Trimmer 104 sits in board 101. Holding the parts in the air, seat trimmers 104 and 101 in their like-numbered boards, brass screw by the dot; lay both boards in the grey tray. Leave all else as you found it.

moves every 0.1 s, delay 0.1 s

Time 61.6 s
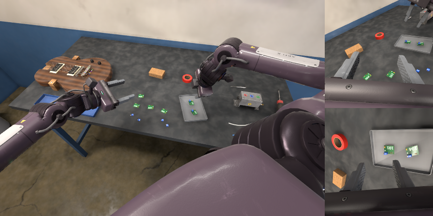C553 R541633377494590542512543410050e606557307 L466614363573528563557528422070e401575245

hold
hold
hold
hold
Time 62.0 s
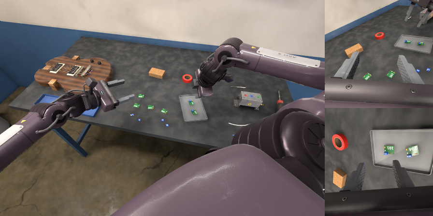C553 R541633377494591542512542410050e607557307 L466614363573528563557528422070e401575245

hold
hold
hold
hold
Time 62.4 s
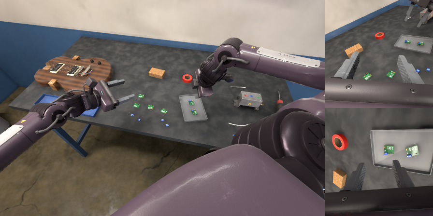C553 R541633377494591542512542410050e607557307 L466614363573528563557528422070e401575245

done
